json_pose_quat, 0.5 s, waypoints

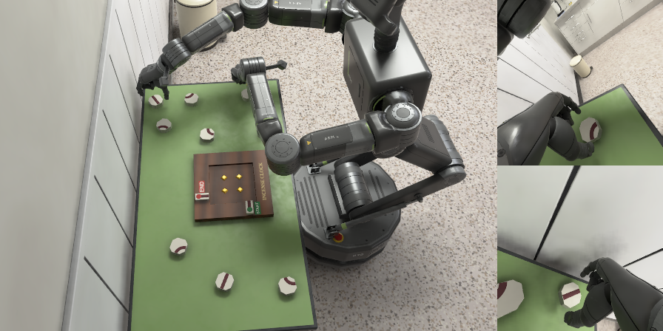R 741 -194 841, 0 0 -100, 95 -32 0, 49, tips 15 3 124, 15 91 125, 6 44 74, -10 40 66, -21 39 60. L 412 -172 847, 0 0 -100, -11 99 0, 40, tips 15 -9 124, 16 -84 125, 6 -44 74, -10 -40 66, -22 -39 60. Camera 589 907 2027, -9 -54 -84, -99 16 1
{"right": {"position": [0.741, -0.194, 0.841], "rotation": [0.002, -0.811, -0.585, 0.000], "gripper": 0.049, "thumb": [0.015, 0.003, 0.124], "index": [0.015, 0.091, 0.125], "middle": [0.006, 0.044, 0.074], "ring": [-0.010, 0.040, 0.066], "little": [-0.021, 0.039, 0.060]}, "left": {"position": [0.412, -0.172, 0.847], "rotation": [0.002, 0.054, -0.999, 0.000], "gripper": 0.040, "thumb": [0.015, -0.009, 0.124], "index": [0.016, -0.084, 0.125], "middle": [0.006, -0.044, 0.074], "ring": [-0.010, -0.040, 0.066], "little": [-0.022, -0.039, 0.060]}}

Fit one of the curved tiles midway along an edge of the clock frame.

{"right": {"position": [0.741, -0.191, 0.842], "rotation": [0.001, -0.811, -0.585, -0.001], "gripper": 0.050}, "left": {"position": [0.413, -0.174, 0.843], "rotation": [0.001, 0.053, -0.999, 0.003], "middle": [0.007, -0.043, 0.075], "little": [-0.022, -0.038, 0.060]}}
